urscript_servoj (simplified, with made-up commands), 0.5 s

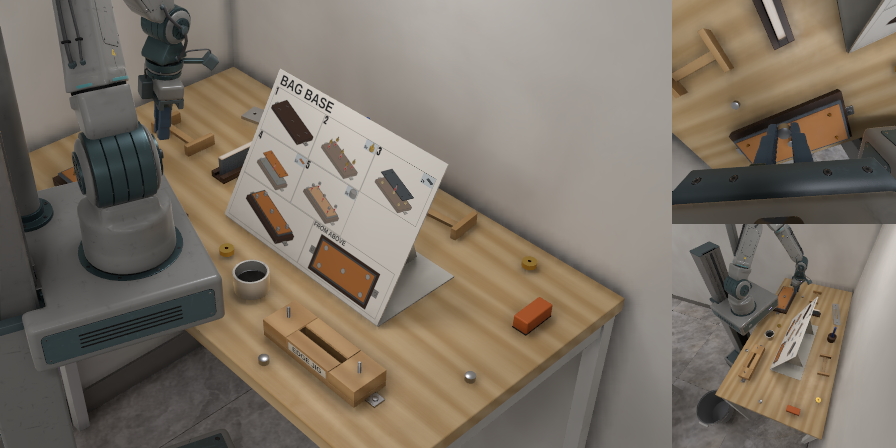R joints -90 31 -33 125 38 39 29, 216 359 139, -14 0 -99, -2 -100 0, 17. Torso joints 599. Base. Camera -165 -1284 1202, 33 72 -62, 91 -41 0
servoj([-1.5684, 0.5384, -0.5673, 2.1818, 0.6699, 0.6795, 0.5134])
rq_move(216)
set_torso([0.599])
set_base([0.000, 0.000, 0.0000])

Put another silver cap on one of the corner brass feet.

servoj([-1.6821, 0.7292, -0.4588, 2.0175, 0.7773, 0.6413, 0.5980])
rq_move(255)
set_base([0.000, 0.000, -0.0001])
